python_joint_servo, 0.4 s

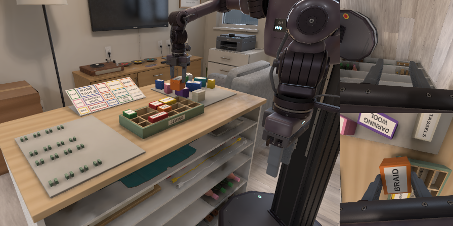R joints 69 98 -84 113 -74 -4 65, 324 -468 139, 0 -1 -100, -64 77 -1, 54. L joints 105 69 -115 120 -77 -1 74, 389 297 168, 0 0 -100, 91 41 0, 51. Torso joints 770. Base. Camera 737 601 467, -30 -86 -41, -94 33 0
right.servo_j([1.197, 1.704, -1.470, 1.969, -1.300, -0.067, 1.132])
right.gripper.move(0.054)
left.servo_j([1.830, 1.204, -2.013, 2.090, -1.352, -0.016, 1.291])
left.gripper.move(0.051)
torso.move(0.770)
base.move(0.000, 0.000, 0.000)

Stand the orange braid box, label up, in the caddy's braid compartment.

right.servo_j([1.173, 1.615, -1.476, 2.022, -1.282, -0.118, 1.547])
right.gripper.move(0.051)
left.servo_j([1.831, 1.207, -2.013, 2.093, -1.352, -0.017, 1.291])
